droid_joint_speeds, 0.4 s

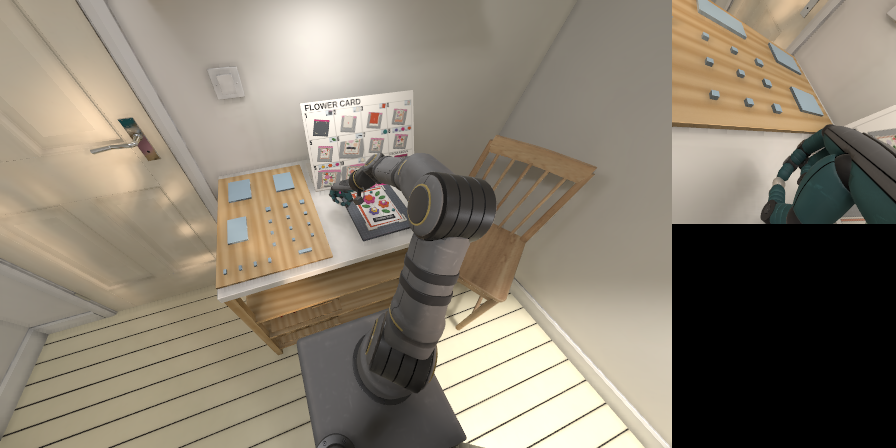R joints 42 23 28 102 35 38 -79, 526 -45 37, 3 3 -100, 79 61 4, 2, tips 15 27 90, 16 46 91, 6 37 54. Torso joints 430. Base. Head -18 50. Camera 13 135 578, 61 -20 -77, -31 -95 0

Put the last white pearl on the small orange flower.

[0.07, 0.49, -0.20, -0.79, -0.18, 0.70, -0.38, 1.00, 0.000, 0.000, 0.000, 0.000, 0.000, 0.000, 0.000, 0.000, 0.000, 0.001, 0.000, 0.000, 0.000, 0.00, 0.00]
